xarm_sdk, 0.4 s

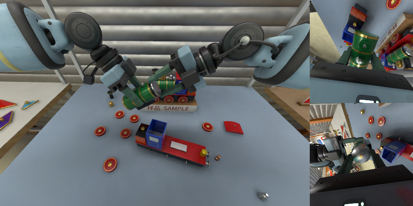R 500 5 255, 2 82 -57, 0 -57 -82, 54. L 500 62 214, -8 -55 -83, 100 -4 -6, 54. Base. Camera 223 3 448, 73 3 -69, 4 -100 0
right.set_servo_cartesian([499.6, 4.7, 254.7, -125.0, -0.7, -1.1])
right.set_gripper_position(416)
left.set_servo_cartesian([500.1, 61.5, 214.2, -175.7, 33.8, 89.9])
left.set_gripper_position(418)
base.move(0.0, 0.0, 0.0)

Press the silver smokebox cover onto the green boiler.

right.set_servo_cartesian([498.0, 0.8, 257.2, -124.8, -0.6, -0.8])
right.set_gripper_position(343)
left.set_servo_cartesian([499.7, 61.2, 214.4, -175.9, 34.6, 89.4])
left.set_gripper_position(341)
